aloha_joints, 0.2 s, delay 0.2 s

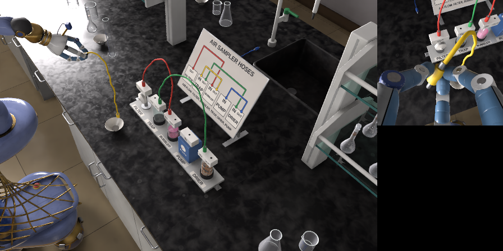R joints 33 -19 11 123 14 28 108, 474 -133 1215, 71 -21 -68, -59 -70 -39, 10, tips 0 -16 149, 7 9 147, -6 9 147. Torso joints 541. Base. Camera 124 -1348 2152, 38 53 -76, 81 -58 0
[0.579, -0.330, 0.191, 2.152, 0.252, 0.497, 1.887, 0.07, 0.000, -0.016, 0.149, 0.007, 0.009, 0.147, -0.006, 0.009, 0.147, 0.541, 0.000, 0.000, 0.000]

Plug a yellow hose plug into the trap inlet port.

[0.699, -0.303, 0.150, 2.115, 0.195, 0.476, 1.934, 0.06, 0.000, 0.014, 0.131, 0.007, -0.009, 0.142, 0.001, -0.013, 0.138, 0.541, 0.000, 0.000, 0.000]
